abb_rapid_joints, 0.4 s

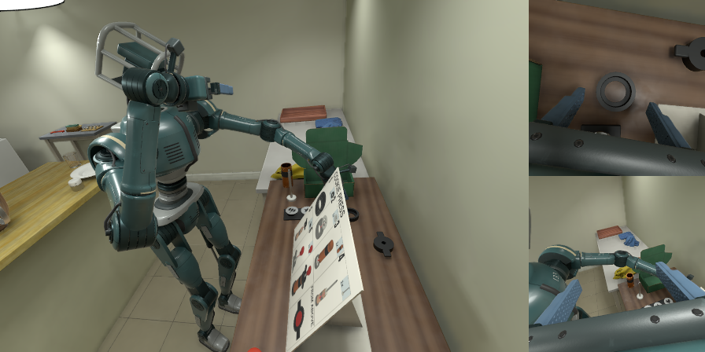R joints 77 35 -17 105 -58 85 -14, 359 -97 575, -6 95 -29, 100 8 6, 110. L joints 72 19 -85 50 -120 60 46, 681 183 60, 41 5 -91, 14 -99 1, 91. Torso joints 488. Base. Camera 771 -648 698, -40 77 -50, 91 39 -13
T_ROB_R: MoveAbsJ [76.7,34.7,-17.2,105.2,-57.9,84.8,-14.2], vmax, fine, tool0;
T_ROB_R: g_MoveTo 110.0;
T_ROB_L: MoveAbsJ [72.0,18.8,-84.7,50.2,-120.3,60.4,46.5], vmax, fine, tool0;
T_ROB_L: g_MoveTo 91.1;
Set_torso [488.1];
Set_base [0.0,0.0,0.0];

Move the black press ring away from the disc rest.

T_ROB_L: MoveAbsJ [71.0,16.7,-84.6,45.4,-119.9,58.2,44.3], vmax, fine, tool0;
Set_base [0.1,0.1,0.0];
